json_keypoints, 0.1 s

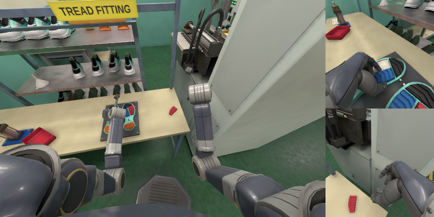R 545 -113 1075, 41 28 -86, 55 -83 -1, 32, tips 15 14 124, 15 80 126, 6 43 74, -10 40 66, -22 39 59. L 515 409 868, 51 6 -86, 10 -100 -1, 19, tips 15 -23 124, 15 -72 126, 6 -43 72, -9 -41 65, -22 -39 58. Base. Camera 108 10 1506, 61 7 -79, 12 -99 0
{"right": {"points": [494.7, -146.5, 1178.5, 530.0, -90.8, 1074.9, 559.0, -134.4, 1074.6], "thumb": [14.7, 14.1, 124.3], "index": [15.1, 79.6, 125.6], "middle": [6.3, 43.4, 74.1], "ring": [-9.8, 39.9, 65.7], "little": [-21.6, 38.9, 59.3]}, "left": {"points": [453.3, 402.6, 970.5, 516.7, 389.8, 867.5, 512.8, 428.8, 867.7], "thumb": [14.9, -23.5, 124.1], "index": [15.2, -72.0, 125.5], "middle": [6.4, -43.3, 72.2], "ring": [-9.5, -40.6, 64.6], "little": [-21.5, -39.1, 58.4]}, "base": [0.0, 0.0, 0.000]}

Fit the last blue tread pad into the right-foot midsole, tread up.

{"right": {"points": [494.8, -146.4, 1178.5, 530.0, -90.6, 1074.9, 559.1, -134.4, 1074.6], "thumb": [14.8, 13.9, 124.3], "index": [15.2, 79.8, 125.6], "middle": [6.3, 43.4, 74.2], "little": [-21.4, 39.0, 59.0]}, "left": {"points": [453.2, 402.7, 970.3, 516.5, 391.1, 867.4, 512.8, 427.6, 867.6], "thumb": [14.9, -24.6, 124.7], "index": [15.3, -70.3, 125.3], "middle": [6.3, -43.3, 72.2], "ring": [-9.7, -40.0, 65.4], "little": [-21.4, -39.1, 58.3]}}
